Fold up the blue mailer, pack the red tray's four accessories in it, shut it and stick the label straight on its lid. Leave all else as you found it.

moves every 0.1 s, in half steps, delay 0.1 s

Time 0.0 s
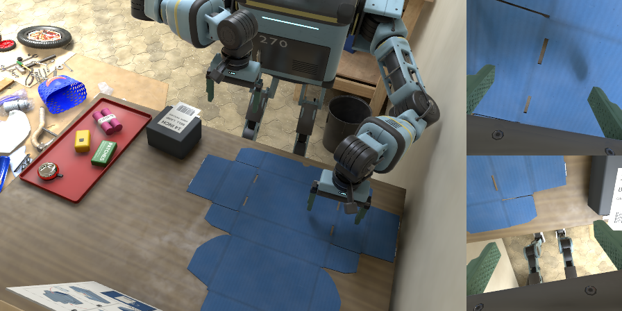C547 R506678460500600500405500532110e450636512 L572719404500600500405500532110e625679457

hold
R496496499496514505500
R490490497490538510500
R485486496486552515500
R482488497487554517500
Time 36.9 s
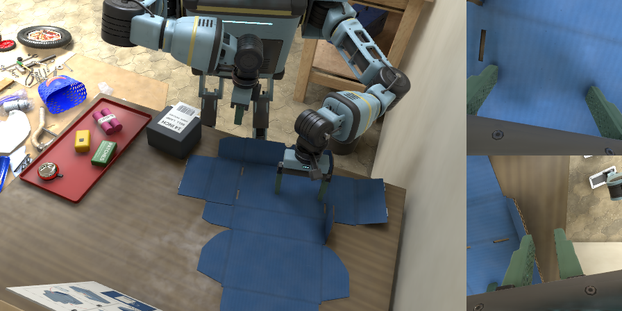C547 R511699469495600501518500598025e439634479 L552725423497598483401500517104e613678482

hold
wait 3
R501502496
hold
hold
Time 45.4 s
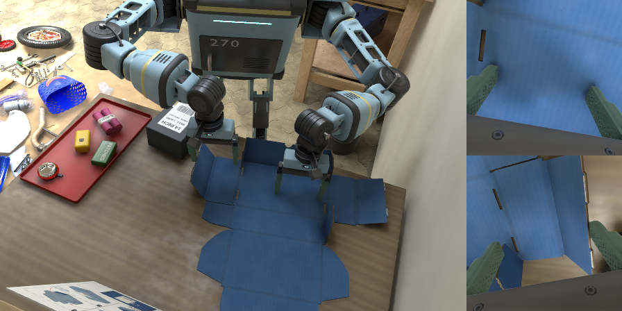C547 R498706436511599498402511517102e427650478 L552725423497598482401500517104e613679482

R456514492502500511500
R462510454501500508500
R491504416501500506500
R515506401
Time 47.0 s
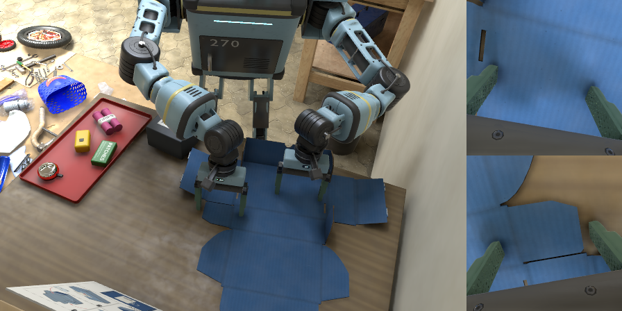C547 R500724408499597477401503517101e447659474 L552725423497598482401500517104e613679481

R520504493
R515504494
R511500496
R509496494
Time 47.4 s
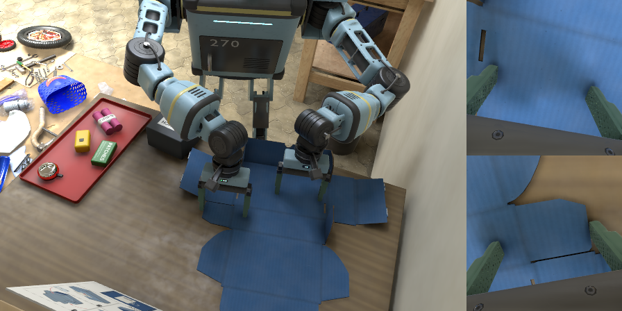C547 R502724408499597477402503518102e449659474 L552725423497598482401500517104e613679481

R511490496
R511486496
R512484494501498496500
R512480494499498494500
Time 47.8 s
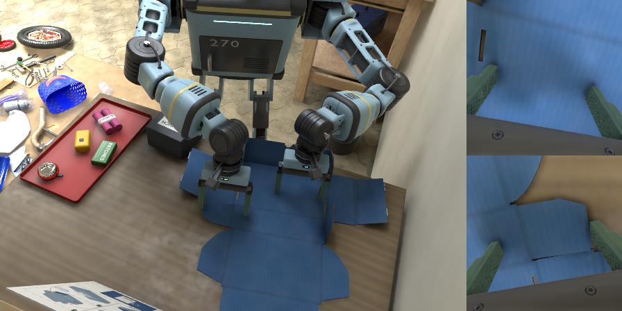C547 R502721408499597477402503518103e449658474 L552725423497598482401500517104e613679481

R512474494499498492500
R512472494497498490488
R512472494497500490500
R518472496498500489478
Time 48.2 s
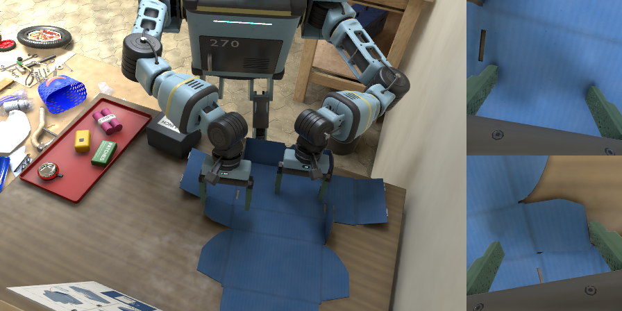C547 R503715408503597476402507518092e447655474 L552725423497598482401500517104e613679482

R521474496500498490500
R524482495500498487474
R493506500498500486500
R460528502498500483500
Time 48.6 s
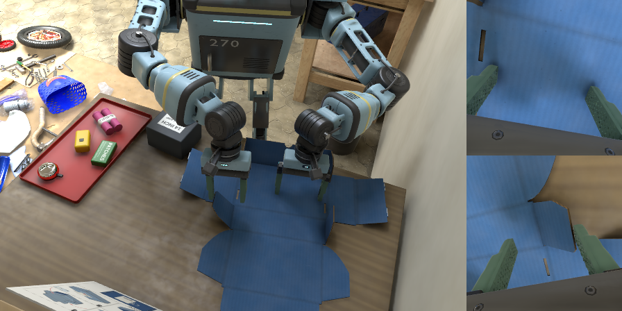C547 R504710408510596475403514517053e443653475 L552725423497598482401500517104e613679481

R452536504497500478500
R468536503498498473500
R486536499497498475500
R498528496497500478500
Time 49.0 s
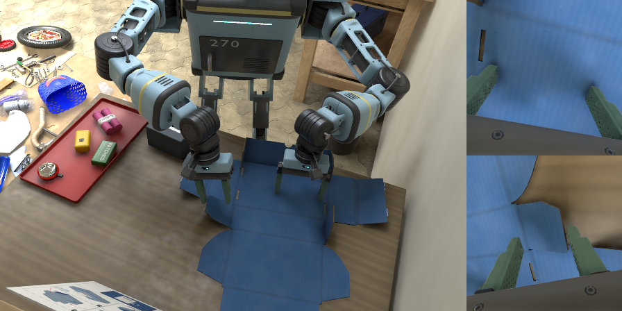C547 R496717409525593472406530516053e427660478 L552725423497598482401500517104e613679481

R514508495
R526488492501500496500
R533472490
R530466490
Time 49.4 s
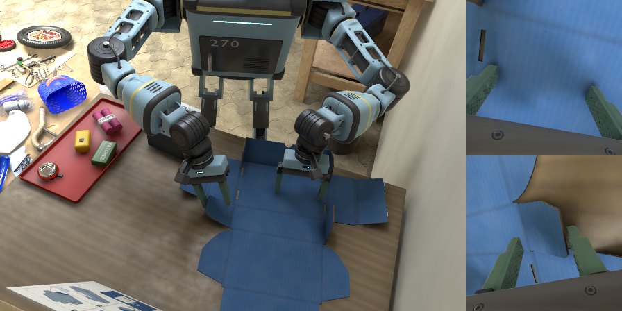C547 R500715408532590471409538516053e428661477 L552725423497598482401500517104e613679481

R534468488
R537474488
R540480490
R540488490
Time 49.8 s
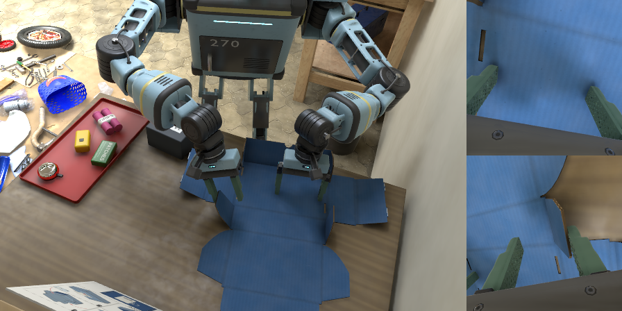C547 R508709407532590471409538516053e435658475 L552725423497598482401500517104e613679481

R544500488
R550508488500500497500
R550518488498500493500
R542526487497500490500
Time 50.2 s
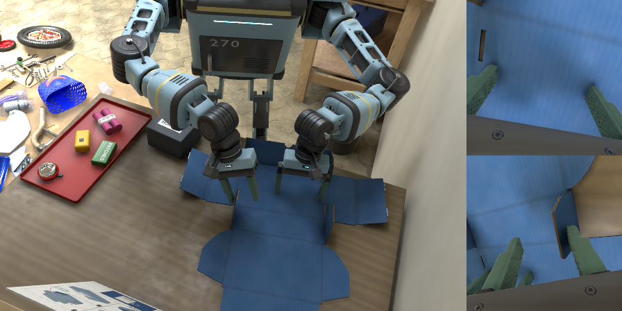C547 R518709405534589471410540515053e444659474 L552725423497598482401500517104e613679481

R536532489500500490500
R527536491500500490500
R520538493499500492500
R512536494
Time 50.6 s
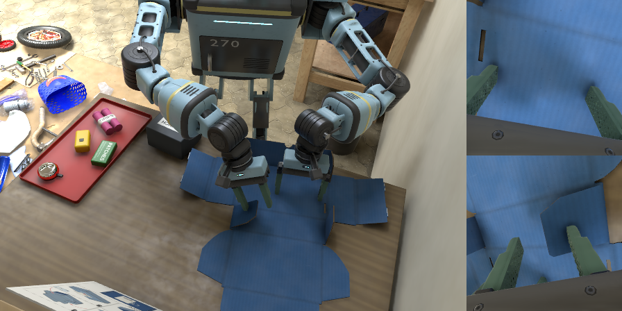C547 R525716404540586470413546515053e448665474 L552725423497598482401500517104e613679481

R506530495
R504522495
R501518496
R501516496501500498500
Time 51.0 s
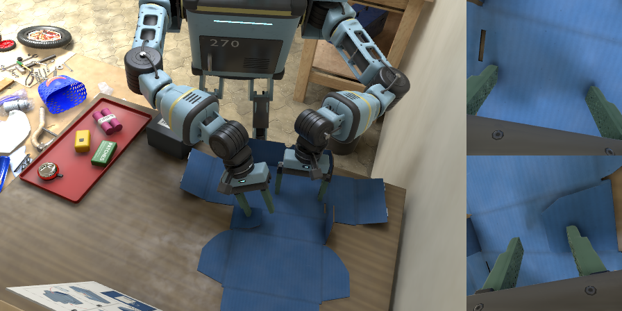C547 R525719404540586469413546515052e449666474 L552725423497598482401500517104e613679481

hold
hold
R495498496501500506500
R490482497502500514500
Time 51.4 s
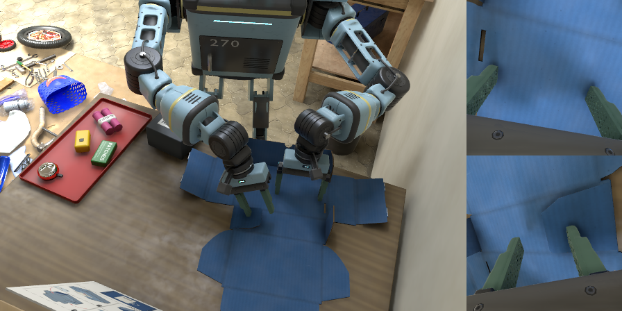C547 R525718404539587470412545515052e449665474 L552725423497598482401500517104e613679481

R478472499504500521500
R468470499507500528496
R464480498507500530500
R464490495506500532495
